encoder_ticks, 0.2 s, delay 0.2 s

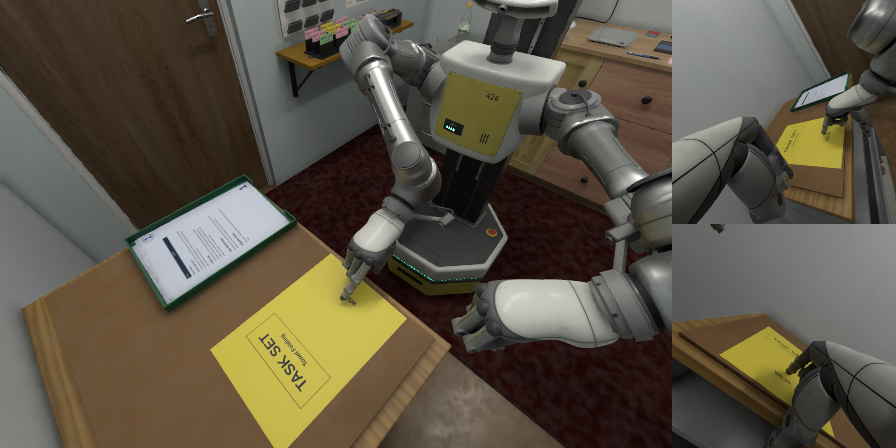R joints 118 21 -108 66 -110 55 -92, 775 94 11, 34 -2 -94, 94 -5 34, 67, tips 9 -5 134, 16 108 136, 6 47 80, -11 44 71. L joints 80 51 -27 61 94 -83 -27, 804 296 150, 15 -20 -97, -58 77 -24, 0, tips 23 -48 87, 19 -51 134, 6 -47 80, -11 -43 72. Torso joints 435. Base. Camera 1029 274 556, -46 -46 -76, -67 74 -4
3388,2284,821,2801,796,2679,1004,67,9,-5,134,16,108,136,6,47,80,-11,44,71,2961,2629,1737,2737,3112,1108,1738,0,23,-48,87,19,-51,134,6,-47,80,-11,-43,72,435,0,0,2048

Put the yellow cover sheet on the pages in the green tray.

3377,2273,817,2795,783,2674,1019,66,9,-5,133,16,108,136,6,47,80,-11,43,71,2962,2628,1737,2734,3112,1108,1736,0,23,-48,87,18,-52,134,6,-47,81,-11,-43,72,435,0,0,2048
